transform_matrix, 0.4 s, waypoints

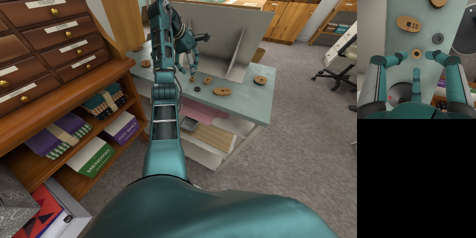R 560 -300 837, -19 -22 -96, -32 93 -15, 45, tips 0 -30 152, 26 15 152, -27 16 153. Base. Head -24 52. Camera 98 -31 1142, 56 -25 -79, -41 -91 0
matrix: -0.926 -0.323 -0.194 0.560 -0.281 0.935 -0.218 -0.300 0.252 -0.148 -0.956 0.837; gripper: 0.045; thumb: 0.000 -0.030 0.152; index: 0.026 0.015 0.152; middle: -0.027 0.016 0.153
base: 0.000 0.000 0.000
head: -0.421 0.910

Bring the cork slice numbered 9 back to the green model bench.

matrix: -0.926 -0.323 -0.193 0.562 -0.281 0.935 -0.218 -0.298 0.251 -0.148 -0.957 0.849; middle: -0.027 0.016 0.152
